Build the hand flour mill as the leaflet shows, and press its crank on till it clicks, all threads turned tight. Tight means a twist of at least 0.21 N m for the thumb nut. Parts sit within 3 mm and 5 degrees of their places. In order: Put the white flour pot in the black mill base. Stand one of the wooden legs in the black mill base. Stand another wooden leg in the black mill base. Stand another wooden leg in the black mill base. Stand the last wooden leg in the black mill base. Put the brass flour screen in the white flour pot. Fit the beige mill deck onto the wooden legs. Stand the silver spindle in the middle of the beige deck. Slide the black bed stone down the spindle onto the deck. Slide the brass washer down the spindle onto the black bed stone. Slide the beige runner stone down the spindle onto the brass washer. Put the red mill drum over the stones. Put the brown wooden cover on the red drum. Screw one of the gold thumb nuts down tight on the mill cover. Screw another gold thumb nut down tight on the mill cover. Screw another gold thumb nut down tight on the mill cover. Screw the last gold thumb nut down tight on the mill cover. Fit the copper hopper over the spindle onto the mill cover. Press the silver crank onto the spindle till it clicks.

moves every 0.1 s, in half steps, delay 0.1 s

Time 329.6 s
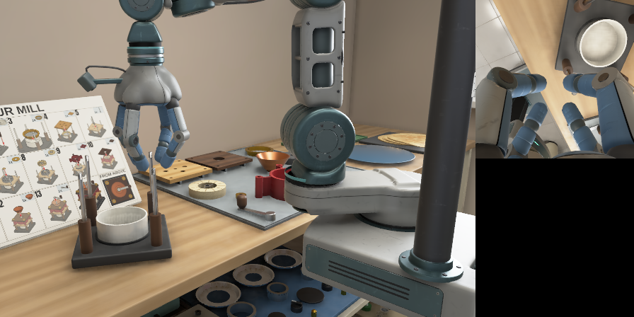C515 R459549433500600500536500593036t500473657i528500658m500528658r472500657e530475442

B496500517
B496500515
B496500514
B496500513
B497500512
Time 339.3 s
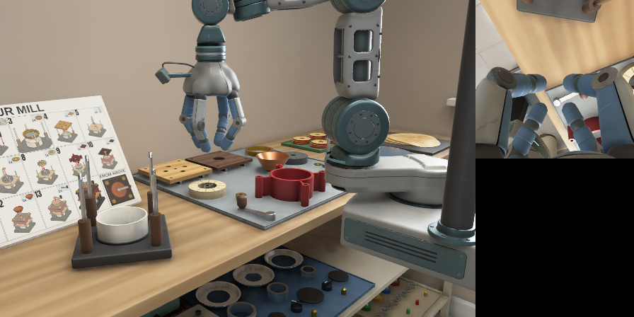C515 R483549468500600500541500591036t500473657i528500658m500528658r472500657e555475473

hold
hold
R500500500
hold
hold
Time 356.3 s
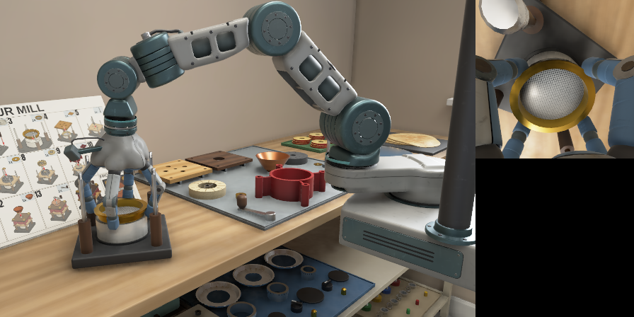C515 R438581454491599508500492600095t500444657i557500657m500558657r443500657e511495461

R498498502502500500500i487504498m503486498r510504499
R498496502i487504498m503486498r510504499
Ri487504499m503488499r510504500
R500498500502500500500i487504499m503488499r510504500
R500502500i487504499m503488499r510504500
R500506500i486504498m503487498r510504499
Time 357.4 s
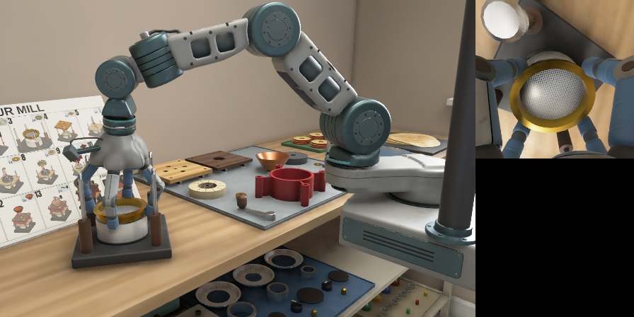C515 R438580454492599510500490600095t500444657i557500657m500558657r443500657e511495460

Ri486504498m503486498r510504499
R500500500t500505500i486504498m503486498r510504499
Rt500504500i489504499m503489499r509504499
R500502502i491503499m503491499r507503499
R500506502t500503500i492503500m503492500r506503500
R500508502i493503500m503493500r506503500
R500510502t500502500i494502500m503494500r505503500
R500512502i494502499m503494499r505503500
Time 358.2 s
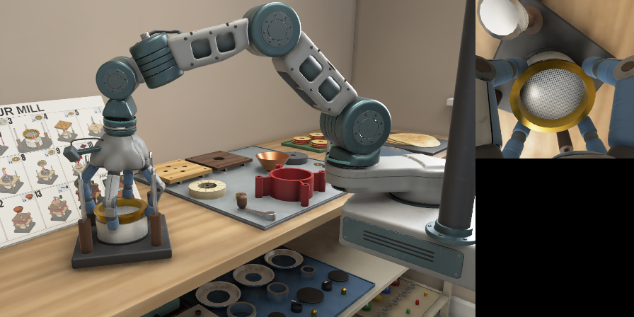C515 R438581454491599510500490600096t500443657i558500657m500559657r443500657e511495460

R500514502i493502499m503493499r505502500
R500514502i493502499m502493499r505502500
R498512502i494502500m502494500r505502500
R500512502i495502500m502495500r505502500
R500512502i494502500m502495500r505502500
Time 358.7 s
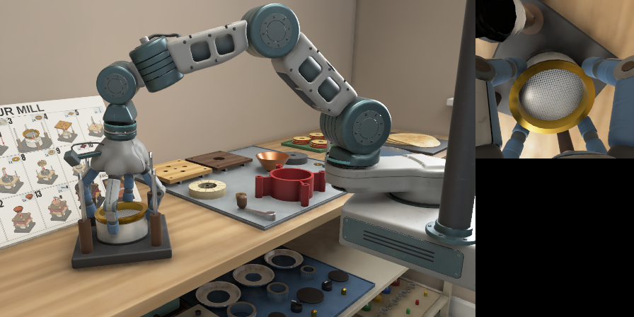C515 R438583454492599510500490600097t500442657i557500657m500558657r442500657e510496460

Ri494502499m502493499r505502500
Ri494502499m502493499r505502500
Ri494502499m502493499r505502500
Ri494502500m502495500r505502500
R500500500500500500500i494502500m502495500r505502500
Ri494502500m502495500r505502500
Ri494502500m502493500r505502500
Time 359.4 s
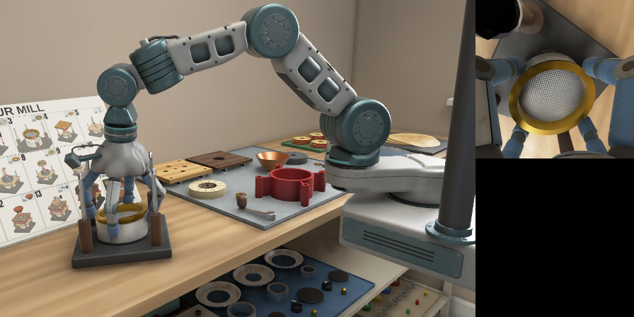C515 R438584454492599509500491600098t500442657i558500657m500558657r442500657e510496461

Ri494502500m502493500r505502500
R500500500i494502500m502494500r505502500
Ri494502499m502494499r505502500
Ri494502499m502494499r505502500
Ri494502499m502494499r505502500
Ri494502500m502494500r505502500
R500500500500500500500t500502500i497501500m501497500r503501500
Rt500501500i499500500m500499500r501500500
Rt500498500i502500500m500502500r498500500
Rt500496500i504500500m500504500r496500500
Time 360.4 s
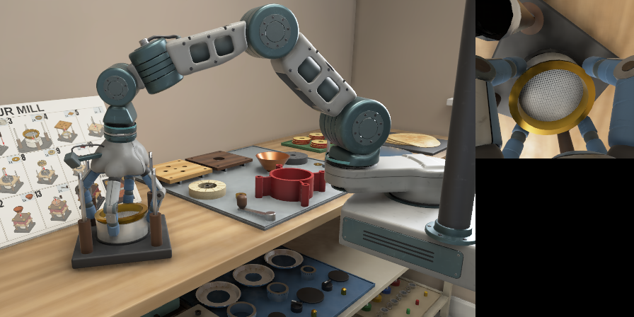C515 R438584454492599509500491600098t500442657i558500657m500559657r441500657e510496461

Rt500490500i510500500m500509500r491500500
Rt500491500m500509500r491500500
Rm500506500
Rt500498500r497500500
hold
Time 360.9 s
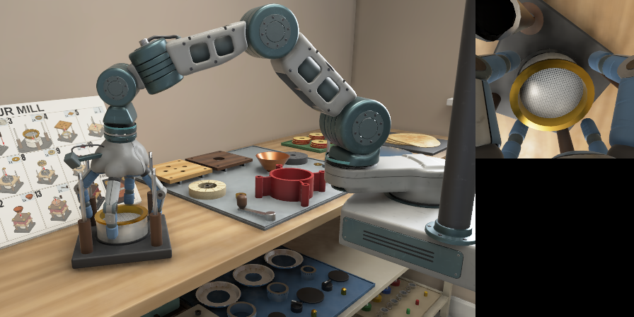C515 R438584454492599509500491600118t500432657i568500657m500568657r432500657e510496461

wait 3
R500480500500500502500
R500456502
R500426502
R502406502502498500500
R509398511502496498500
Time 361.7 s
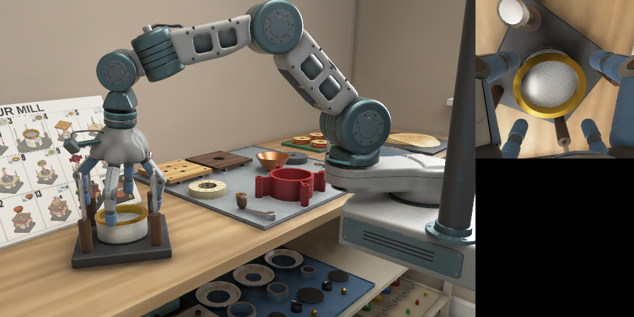C515 R438575454491599509500491600118t500431657i568500657m500568657r431500657e512494461

R518400523500494498500t500495500i505500500m500506500r495500500
R533416544500492496500t500483500i517500500m500518500r483500500
R548436564500488494500t500477500i523500500m500524500r477500500
R559462576500484494500i519500500r481500500
R566484587500482494500
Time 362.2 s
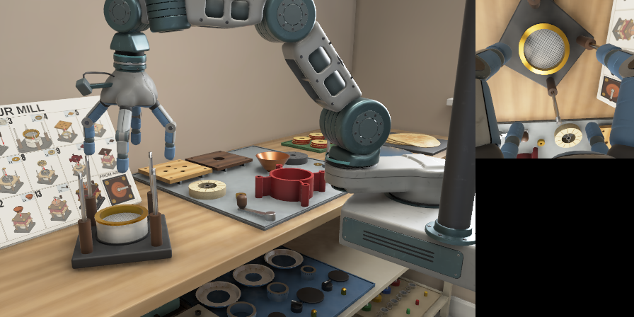C515 R444551463492599509493491599148t500416658i582500658m500583658r418500658e519488463

R570496589500480494500m500503500
R568500585500480494500
R566502585498480494500
R566502587498482494500
R564502589498482494500
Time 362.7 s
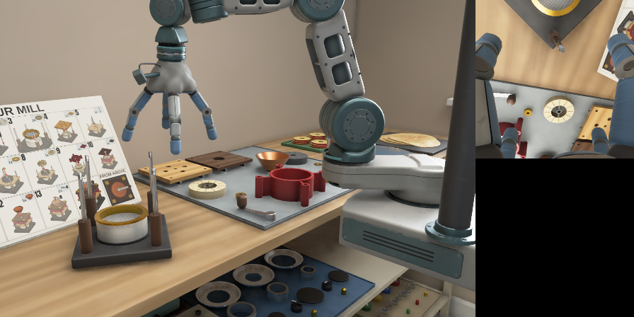C515 R462549486494600508474491596161t500407657i593500657m500593657r407500657e537478479

R564502587498480494500
R566502587498480494500
R566502587498482494500
R566502587498482496500
R564502585496480496500
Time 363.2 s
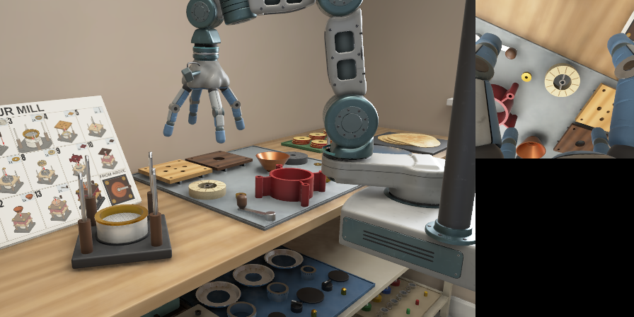C515 R479550509498600505457494590161t500407657i593500658m500593657r407500657e550476490

R566500587496480496500
R566502587498482496500
R564502585498482498500
R564502585496482498500
R560502580496482498500
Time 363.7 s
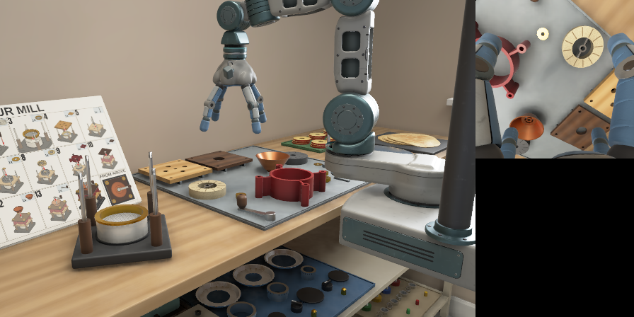C515 R497550532499600503441498580161t500407657i593500658m500593657r407500657e561475498

R555502574498484498500
R544500557498488500500
R531500538500492500500
R515500519500496500500
R504500504
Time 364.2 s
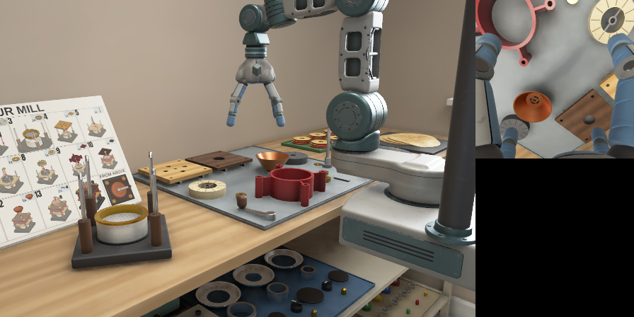C515 R510551550500600500430500572161t500407657i593500658m500593657r407500657e566475505

hold
R500500500
hold
B494500500
B483500500
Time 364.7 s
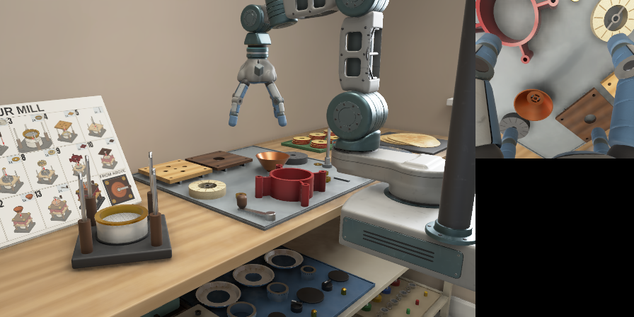C515 R510551550500600500430500571161t500407657i593500658m500593657r407500657e566475505

B470500500
B460500500
B451500500
B444500500
B440500500
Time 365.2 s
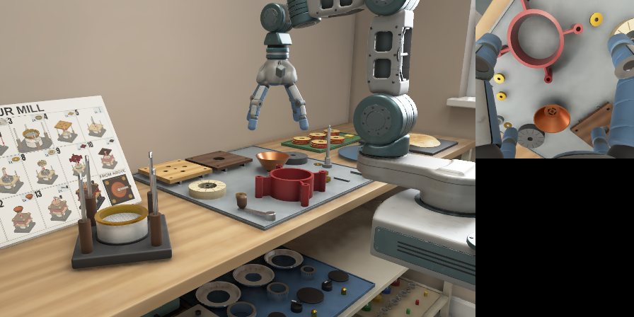C515 R525551536500600500430500571161t500407657i593500658m500593657r407500657e579475493

B438500500
B438500500
B440500500
B446500500
B453500500
